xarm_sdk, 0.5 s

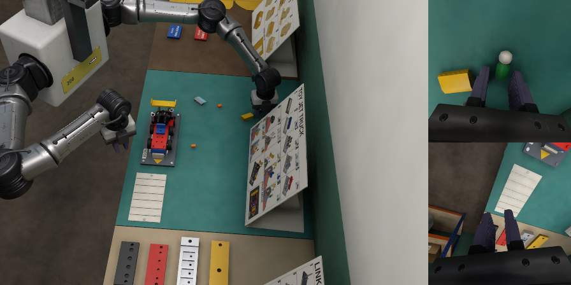R 400 -210 1028, 0 0 -100, 54 84 0, 18. L 653 331 813, 1 -1 -100, 81 59 0, 32. Base. Camera 1046 -914 2194, -27 57 -78, 88 48 5
right.set_servo_cartesian([399.5, -209.9, 1028.1, -180.0, 0.0, 147.5])
right.set_gripper_position(161)
left.set_servo_cartesian([653.5, 330.5, 813.1, -180.0, 0.9, 125.9])
left.set_gripper_position(285)
base.move(0.0, 0.0, 0.0)

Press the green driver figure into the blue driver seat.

left.set_servo_cartesian([653.3, 330.6, 813.2, -180.0, 0.9, 125.9])
left.set_gripper_position(59)
